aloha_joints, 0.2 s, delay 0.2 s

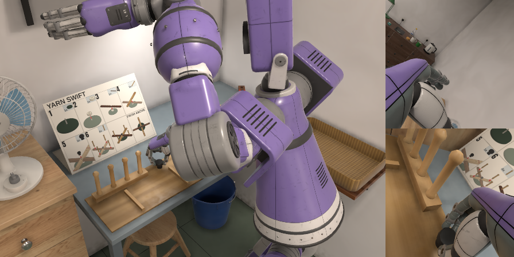R joints 42 22 -47 91 24 -60 18, 495 -44 39, 0 0 -100, 89 46 0, 25, tips 15 26 124, 24 65 126, 6 66 125, -10 40 63. L joints 42 124 33 119 80 -88 148, 334 359 785, 98 -7 -20, -6 -100 6, 96, tips 15 12 123, 21 -106 124, 4 -106 125, -13 -107 122. Torso joints 511. Base. Camera -284 824 1014, 47 -67 -57, -82 -58 0
[0.732, 2.169, 0.567, 2.073, 1.395, -1.536, 2.584, 1.00, 0.015, 0.012, 0.123, 0.021, -0.106, 0.124, 0.004, -0.106, 0.125, -0.013, -0.107, 0.122, 0.734, 0.384, -0.812, 1.580, 0.424, -1.042, 0.313, 0.26, 0.015, 0.026, 0.124, 0.024, 0.065, 0.126, 0.006, 0.066, 0.125, -0.010, 0.040, 0.063, 0.511, 0.000, 0.000, 0.000]

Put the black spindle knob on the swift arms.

[0.732, 2.170, 0.568, 2.073, 1.395, -1.536, 2.585, 1.00, 0.015, 0.012, 0.123, 0.021, -0.106, 0.124, 0.004, -0.106, 0.125, -0.013, -0.107, 0.122, 0.745, 0.462, -0.774, 1.704, 0.493, -1.123, 0.303, 0.10, 0.019, 0.059, 0.112, 0.021, 0.045, 0.119, 0.006, 0.051, 0.119, -0.010, 0.040, 0.059, 0.511, 0.000, 0.000, 0.000]
